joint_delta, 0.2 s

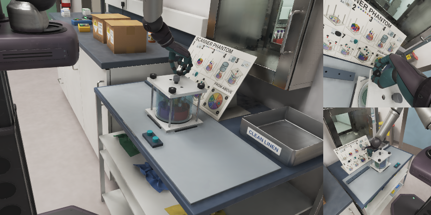R joints 10 61 37 105 58 -46 -53, 576 128 957, 5 0 -100, 97 -23 5, 15, tips 18 33 124, 25 59 124, 6 67 126, -10 43 56, -22 42 51. Torso joints 853. Base. Camera 48 -814 1317, 39 81 -44, 91 -41 6

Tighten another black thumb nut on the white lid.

R502500499501502498502509t491494500i500506500m500504500r500500500l501500501 B500500500
